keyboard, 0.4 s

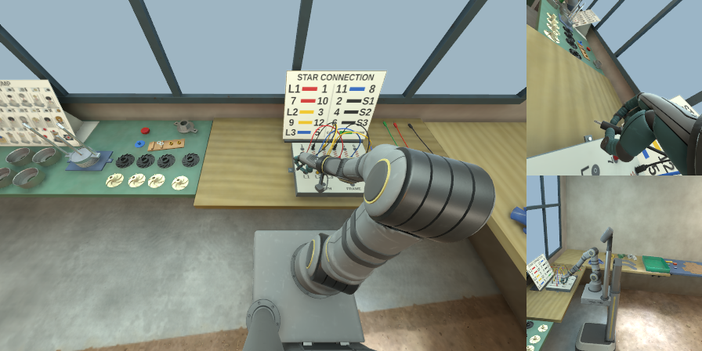R 141 559 400, -16 95 27, -63 -31 72, 2, tips 15 27 91, 16 46 93, 6 38 52. Base. Head 0 57. Camera 664, 0 84 54, 100 0 0

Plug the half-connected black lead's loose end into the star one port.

> d81 r7 s9 i13 q9 l12 x2 thumb 0 1 -1 index 0 -1 -1
